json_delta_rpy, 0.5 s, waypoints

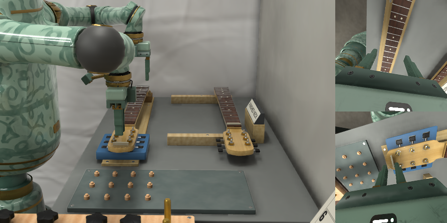R 342 -75 85, 0 0 -100, 1 100 0, 20. L 343 314 141, 0 0 -100, 100 0 0, 75. Base. Camera 502 -1183 469, -3 96 -29, 100 3 -1

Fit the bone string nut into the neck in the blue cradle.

{"right": {"position": {"x": -0.5, "y": 4.7, "z": -14.0}, "rotation": {"roll": 0.1, "pitch": -0.1, "yaw": -0.1}, "grip": 0.18}, "left": {"position": {"x": -0.1, "y": -0.1, "z": 0.1}}, "base": {"forward": 0.0, "left": -0.1, "turn_left": 0.0}}
